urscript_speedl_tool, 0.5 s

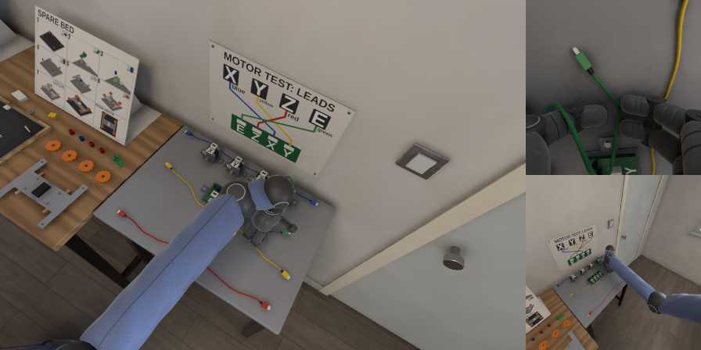R 129 828 337, 4 100 5, -66 6 -75, 14, tips 0 -19 159, 15 17 160, -15 18 160. Base. Camera 838, 12 83 54, 99 -15 0

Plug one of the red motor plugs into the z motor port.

speedl(in_tool([0.000, 0.000, 0.000, 0.00, 0.00, 0.00]), a=5)
rq_move(213)
set_thumb([0.000, -0.011, 0.000])
set_index([0.000, 0.012, 0.000])
set_middle([0.000, 0.011, 0.000])
set_base([0.000, 0.000, 0.000])
